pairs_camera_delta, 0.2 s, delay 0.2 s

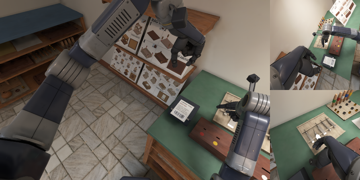R 425 88 613, -27 13 95, 93 29 22, 41, tips 15 19 125, 24 75 125, 6 75 125, -10 40 66, -21 39 60. L 152 -86 413, 0 65 76, -99 10 -8, 17, tips 15 -24 125, 15 -68 125, 6 -44 75, -10 -40 66, -21 -39 60. Base. Camera 648, 0 -65 -76

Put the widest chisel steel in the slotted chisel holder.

R: position x=+53 y=+21 z=+22 rotation rx=-13.8 ry=+16.5 rz=+9.4 grip=-1 thumb thumb_x=+0 thumb_y=+0 thumb_z=+0 index index_x=+0 index_y=-1 index_z=+0 middle middle_x=+0 middle_y=+0 middle_z=+0 ring ring_x=+0 ring_y=+0 ring_z=+0 little little_x=+0 little_y=+0 little_z=+0 | L: position x=+0 y=+0 z=+0 grip=+1 thumb thumb_x=+0 thumb_y=+0 thumb_z=+0 index index_x=+0 index_y=+0 index_z=+0 middle middle_x=+0 middle_y=+0 middle_z=+0 little little_x=+0 little_y=+0 little_z=+0 | base forward=+0 left=+0 turn_left=+0.0
